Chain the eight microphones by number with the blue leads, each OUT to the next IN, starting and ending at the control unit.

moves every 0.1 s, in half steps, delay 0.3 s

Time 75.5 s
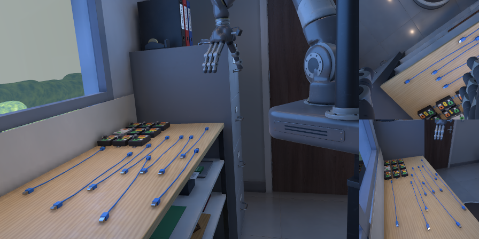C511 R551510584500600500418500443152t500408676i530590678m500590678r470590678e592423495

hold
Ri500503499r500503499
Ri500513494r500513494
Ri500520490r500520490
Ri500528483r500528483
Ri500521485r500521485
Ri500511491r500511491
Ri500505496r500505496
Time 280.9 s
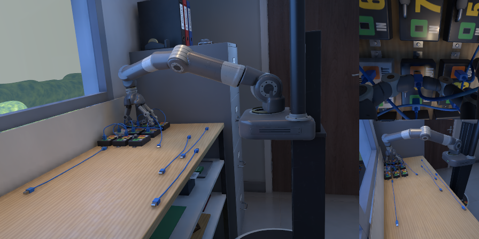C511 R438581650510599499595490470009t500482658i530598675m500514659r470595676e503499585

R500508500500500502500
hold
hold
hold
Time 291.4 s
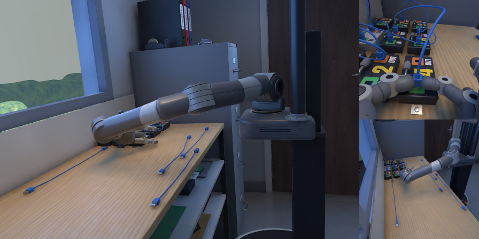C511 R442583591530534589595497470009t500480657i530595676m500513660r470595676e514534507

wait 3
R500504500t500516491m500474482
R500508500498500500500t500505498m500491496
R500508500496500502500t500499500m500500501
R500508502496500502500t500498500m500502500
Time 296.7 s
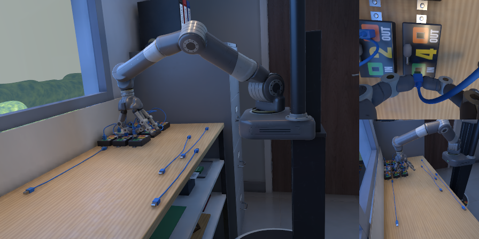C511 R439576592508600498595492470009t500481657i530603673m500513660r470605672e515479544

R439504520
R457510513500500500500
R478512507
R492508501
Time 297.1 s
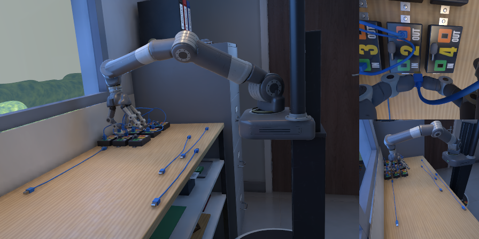C511 R425573597510599497595490470009t500481657i530599675m500513660r470605672e506489556

hold
hold
hold
hold
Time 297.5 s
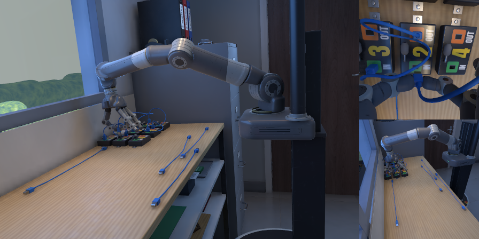C511 R422575598510599497595490470009t500481657i530599675m500513660r470606672e504493559

hold
R500508500
R500518500
R498526500498500500500
R498528502
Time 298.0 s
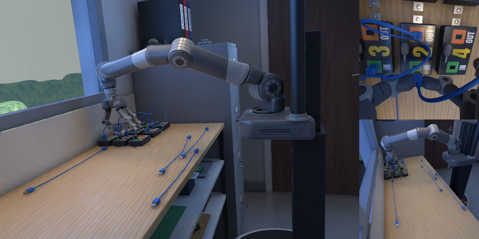C511 R422575598509600497595490470009t500481657i530599675m500513660r470606672e504493558

R500526502
R500520500t500525484i500500499m500463472r500502498
R500514500
R500510500i500499500
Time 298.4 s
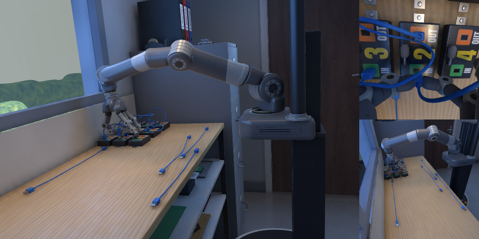C511 R422582598510599496595490470009t500481657i530599675m500513660r470606672e503495558

Ri500496502m500463471
R502504500
hold
hold
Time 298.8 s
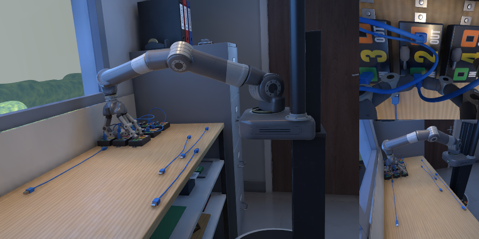C511 R421583598509600496595490471009t500482658i530598675m500514660r470602674e502496558

R502508500
R502512500
R500518500
R502524500
R502528500
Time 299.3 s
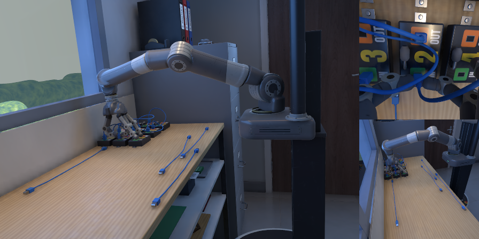C511 R421583598509600497595490470009t500482657i530595676m500514660r470602674e502496558

R502526500
R502530500
R502532500
hold
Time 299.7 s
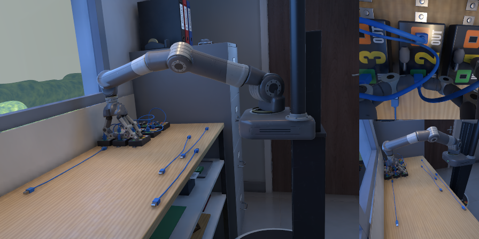C511 R421585598509600497595491471009t500482657i530595676m500514659r470602674e502497558

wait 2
R502520500t500521487i500502499m500466476r500508495
R502512500t500508495i500506497m500484489
R502510500t500493500i500518490m500506498r500516489
R500506500t500487503i500520487m500515501r500519485
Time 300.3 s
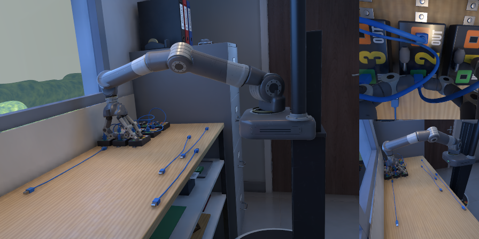C511 R421585598509600497595491471009t500482657i530596676m500514659r470602674e502497558

R500498500t500485503i500516489m500518502r500515488
R500484500t500487502i500513490m500513502r500509492
R502466500500502500500t500490500i500509492m500504501
R508454501500508500500
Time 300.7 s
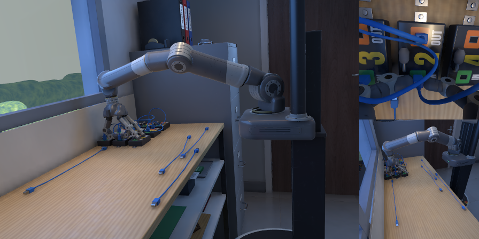C511 R421586598509599497595490470025t500474658i530613666m500523659r470619662e502497558

R518444501498518500500t500499499
R528434502496530502500t500503500i500502499
R544432503496546504500t500505500i500501500
R558436502496562504500
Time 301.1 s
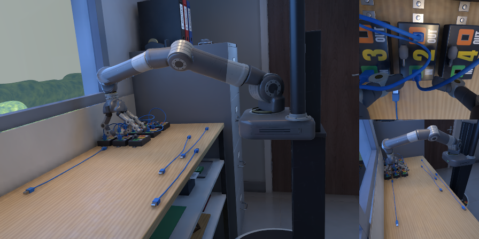C511 R423576598509600495593490464043t500464658i530624657m500530660r470625657e505491558

R570444502494574504500
R576452505494582506500
R580464505496588508500
R582474503498588508500
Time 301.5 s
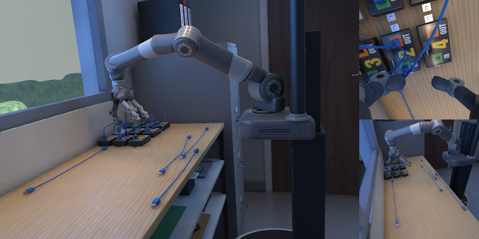C511 R435562598501599489568491427039t500468658i530625657m500530660r470625657e516475552

R584484505499588508500
R584492505499590508500
R580498505502586506500
R574502505504580506500
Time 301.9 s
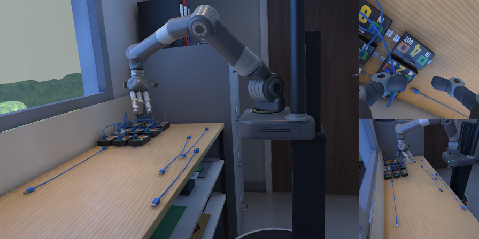C511 R451556599488599490515492401038t500468658i530625657m500530660r470625657e534460542

R572502505506578506500
R574500505506578504500
R574502505508580502500
R572512505508580502500
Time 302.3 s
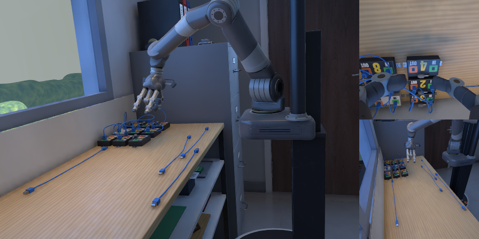C511 R470556600478597505445491417038t500468658i530625657m500530660r470625657e550456529

R570524502510578501500e508560410
R566544504508572499500e493566425
R558562506508566499500e478570438
R554580505508560499500
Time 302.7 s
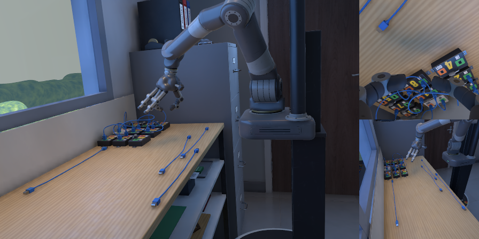C511 R484557601481596520410492457038t500468658i530625657m500530660r470625657e555465510

R552586503506556498500
R546582503504548498500
R534568504504536498500
R520546501502522498500
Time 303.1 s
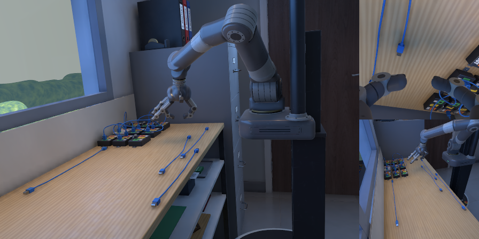C511 R499575602497594533401493510038t500468658i530625657m500530660r470625657e549480498

R510526501500510498500
R504510500
R500502500
hold
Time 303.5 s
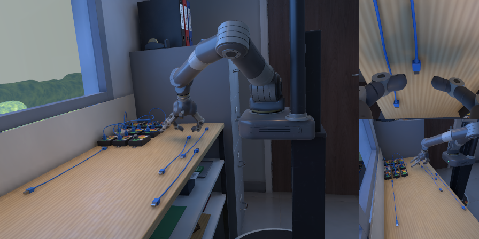C511 R504585603504594535405494529038t500468658i530625657m500530660r470625657e544488496

hold
R498510500500496500500t500504500m500495500
R498520500500494500500
R498528500500494500500t500504500m500495500
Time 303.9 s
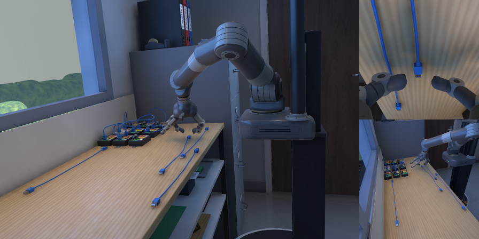C511 R505586603505594534405494529038t500468658i530625657m500530660r470625657e544488496

R498530500t500503500m500495500
R500524500500498500500t500503500m500495500
R500514500500498502500t500503500m500495500
Rt500503500m500495500
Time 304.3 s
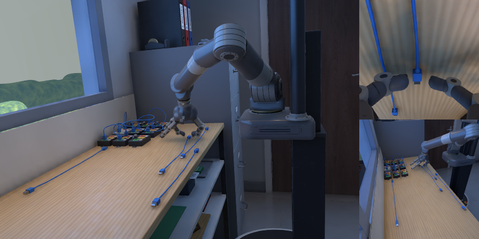C511 R504592603504594535403494525029t500472658i530625657m500524660r470625657e542489497

Rt500503501m500495500
Rt500503501m500495500
Rt500503501m500495500
Rt500504501m500495500
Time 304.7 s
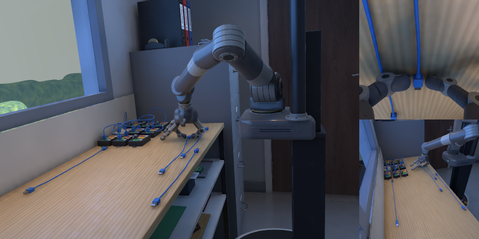C511 R504593603503594535403494524020t500475657i530625657m500518660r470625657e541489497

Rt500504501m500495500
Rt500503499m500494496r500499501
R498506500t500511494i500496503m500481487r500494505
R498504500t500518489i500493506m500470477r500493506
R498496500t500520488i500492506m500468475r500492506
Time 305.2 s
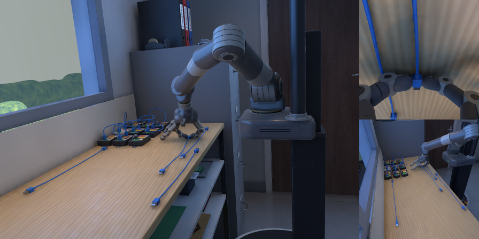C511 R504593603503594534403494524012t500478658i530625657m500514661r470625657e541489497

R500486500500498500500t500521488i500492506m500467476r500492506
R496468498496490500500i500492506r500492506
R486450497490480501500t500518490i500492505m500471479r500492505
R472434494480462501500t500515492i500492505m500475483r500492505
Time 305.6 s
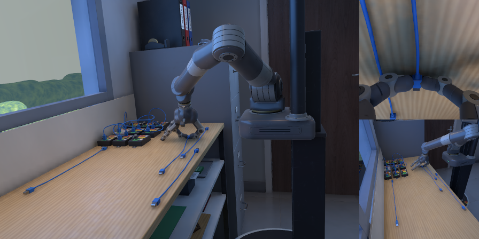C511 R504592603502594535403493524009t500479656i530619662m500512659r470617663e542489497

R462426494472446498500i500492505m500475484r500492505
R454430493468436496500t500517491i500492505m500472481r500492505
R450442491464428492500t500519489i500492505m500470477r500492505
R446460491465426488500t500521487i500492504m500467474r500492504e459454604
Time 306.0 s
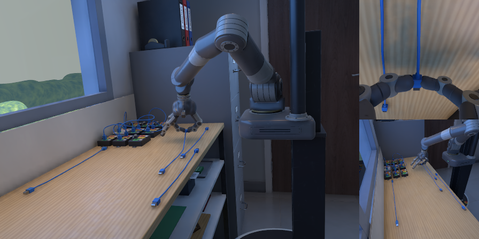C511 R499580601495597524400495503009t500480657i530609669m500512660r470607670e546473507

R446478493467426484500i500493504e425506575
R447494489469426478500i500494502e414530567
R447502487472426472500r500498501e417532573
R448502491476428470500e420540567
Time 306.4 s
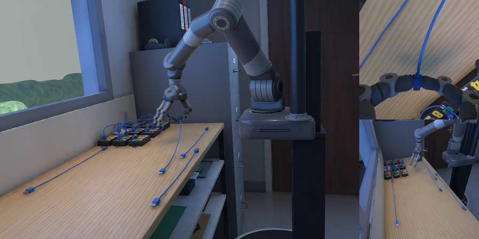C511 R488569599497600495413495451009t500480657i530599674m500512660r470598675e538464527

R448502491480428469500
R449504487484426465500
R449502487490426463500
R449502489496428464500
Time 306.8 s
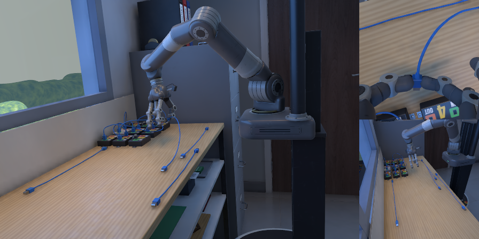C511 R478568596526595482453496412009t500480657i530594676m500512660r470595676e521473541

R449504489502428462500
R449504487508428464500
R449504487512426465500
R451502485518426467500
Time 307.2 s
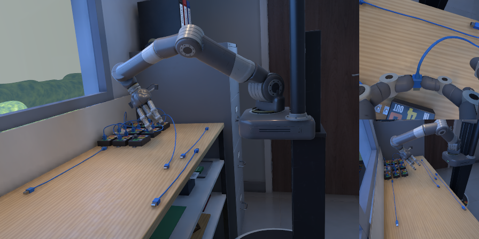C511 R467568594557582501507496400009t500480657i530594676m500512660r470595676e508489545

R451504487524426471500
R451508487528426474500
R451512487531428478500
R457522489529434484500t500522487m500466474e541558390
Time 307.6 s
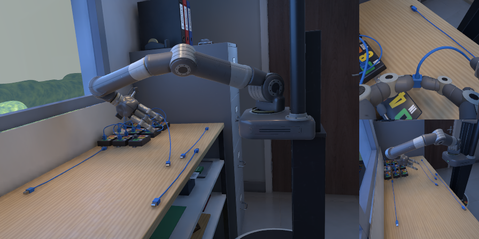C511 R454568593563560550564496423009t500480657i530594676m500512660r470595677e504505535

R467528490525446490500e549568393
R476524493518462495500e539562420
R486518497510478499500e527538454
R494510502504490502500t500521488i500500501m500466475r500499500e515518477
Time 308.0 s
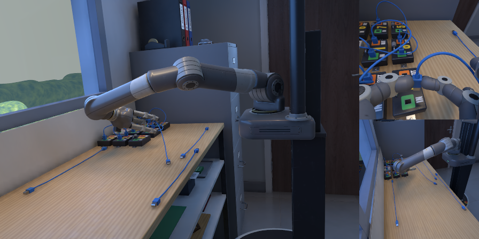C511 R445571592541541582590496457009t500480657i530594676m500512660r470595677e511518514

R500502502502496502500t500519489i500499501m500469478e505506490
R500500498t500516492i500495502m500473483r500496502
Rt500513494i500493503m500478487r500494502
Rt500511495i500497501m500481489r500497501
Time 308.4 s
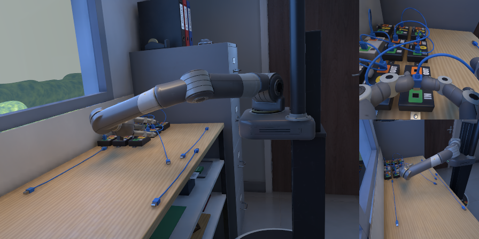C511 R442574592529535589595497470009t500480657i530595676m500512660r470594677e514523508

Ri500501500r500501499
Ri500504499r500504499
R502508502
R502518502500502500500e498520500
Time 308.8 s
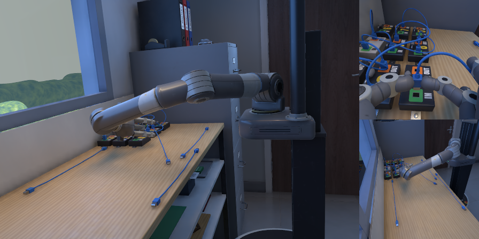C511 R442574591529534589595497470009t500480657i530589678m500512661r470589678e514523508

R500528502i500501499r500501499e498536498
R500532502e498542496
R500528500e500534496
R500522500e502528496
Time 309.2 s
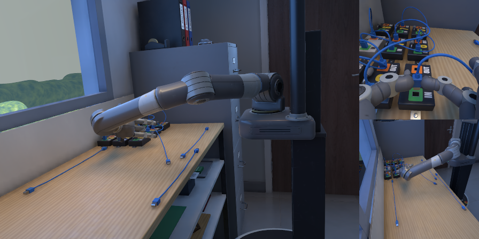C511 R442577592530534589595497469009t500480657i530593677m500512661r470593677e514528508

R500516500
R502516502t500513494m500478487r500501500
Rt500516492m500474483
Rt500518490m500471480
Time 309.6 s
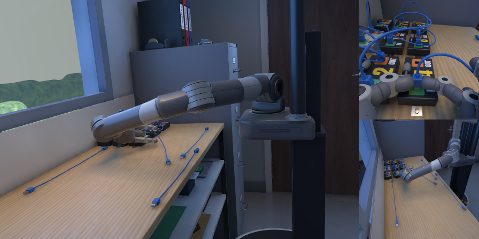C511 R442582591530534589595497469009t500480657i530594676m500512660r470594676e514534507

Rt500520489m500469477
Rt500522487m500466474
R500500500m500465473
hold
Rt500522486
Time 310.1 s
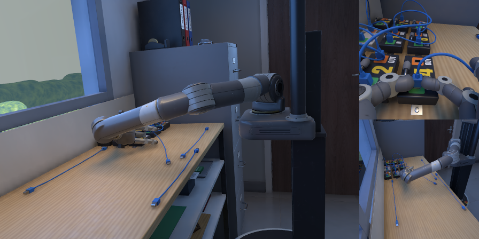C511 R442583591530534589595498469009t500480657i530594676m500512660r470595676e514534507

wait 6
R500504502498500500500t500521487i500503499m500467475r500502499
R500508502t500512493i500513493m500481486r500513493
R502510502496500500500t500501499i500517491m500500497r500521487
R502510502496500502500t500496501i500522487m500509500r500522486
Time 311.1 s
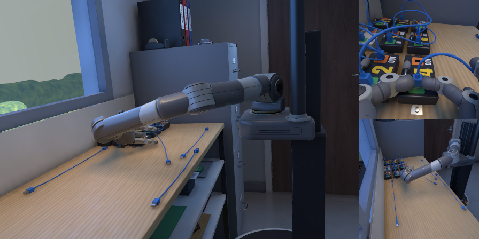C511 R442583591530535589595497469009t500480657i530594676m500513660r470595676e514533507

R500508500496500502500t500495501i500519487m500510500r500516489
R500502500496500500500t500495501i500513490m500509501r500510492
R500498500492500501500m500504501r500506495
R500498502484500505500t500499500m500500501
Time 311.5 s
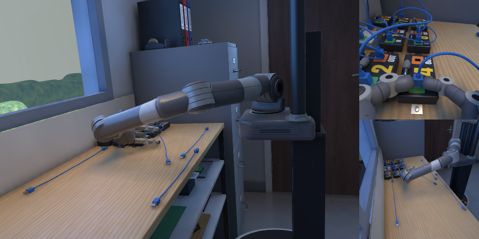C511 R442584592530537588595497469018t500478657i530618663m500519660r470619662e514533507

R502498502471502508500i500501499m500499500
R502498502459502513500
R502496504449502515500
R502494504445502517500
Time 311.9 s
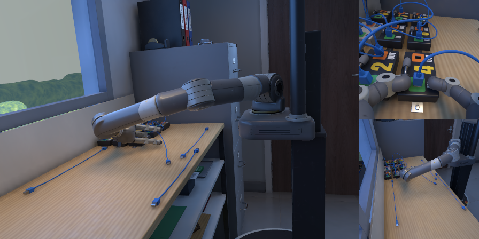C511 R442584592529546584595497469025t500475657i530624658m500523661r470625657e514525508

R502496504443502516500i500502498
R502496504443502516500
R500496504443502516500
R500498504443502516500
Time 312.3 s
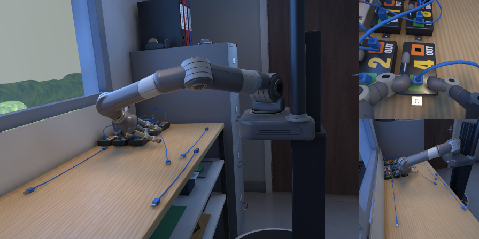C511 R442584592522577560595496469024t500475657i530623659m500522660r470625657e515503515

R502498504445502515500
R502498502451502513500
R500498502465502510500
R500498500478500507500
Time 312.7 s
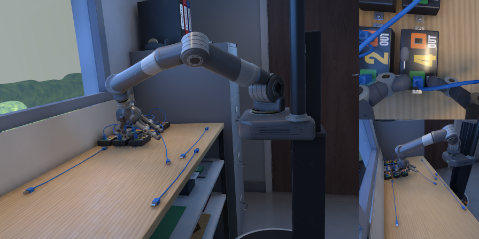C511 R442584591512597522595495469024t500475657i530623659m500522660r470625657e516485532

hold
hold
hold
hold
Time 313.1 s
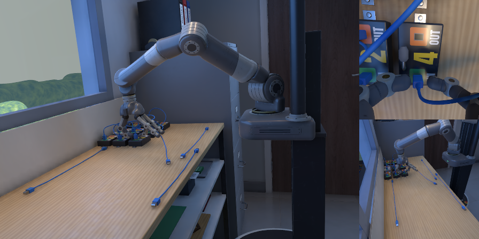C511 R442584591505600499595495470024t500475657i530623659m500522660r470625657e516480541

hold
hold
R500498502
R500496504
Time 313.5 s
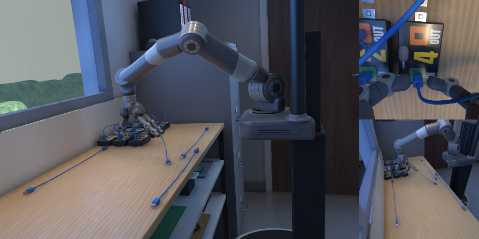C511 R442584591505600499595495470024t500475657i530623659m500522660r470625657e516480541

hold
R500498500
hold
hold
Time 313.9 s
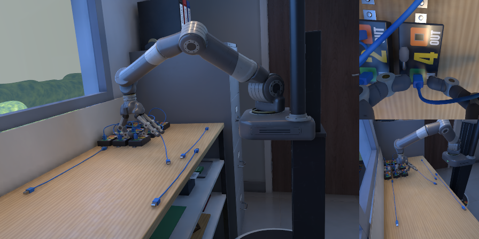C511 R442583592505600499595495470024t500475657i530623659m500522660r470625657e516480541

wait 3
Rt500505501i500502498m500495500
hold
Rm500495500
Rt500504500m500495500
